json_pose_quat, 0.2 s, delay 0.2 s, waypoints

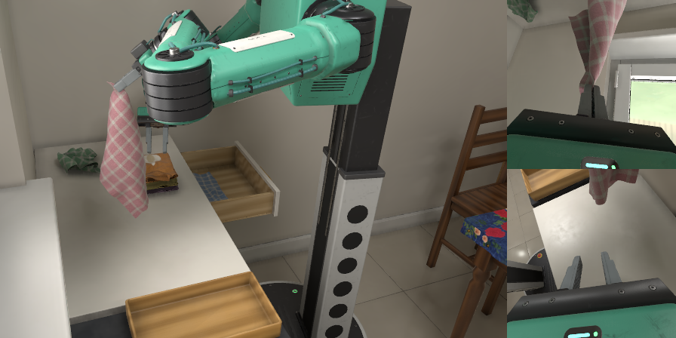R 437 -127 976, 7 66 -75, 99 -11 0, 33. L 522 34 1229, 74 -19 -65, 25 97 -1, 2. Base. Camera 491 1159 1633, -23 -84 -49, -97 22 7
{"right": {"position": [0.437, -0.127, 0.976], "rotation": [0.238, -0.695, -0.624, -0.265], "gripper": 0.033}, "left": {"position": [0.522, 0.034, 1.229], "rotation": [0.414, 0.111, 0.902, -0.055], "gripper": 0.002}, "base": [0.000, 0.000, 0.000]}

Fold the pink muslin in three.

{"right": {"position": [0.453, -0.127, 0.979], "rotation": [0.281, -0.679, -0.599, -0.318]}, "left": {"rotation": [0.413, 0.109, 0.903, -0.054], "gripper": 0.000}, "base": [0.000, 0.000, 0.001]}
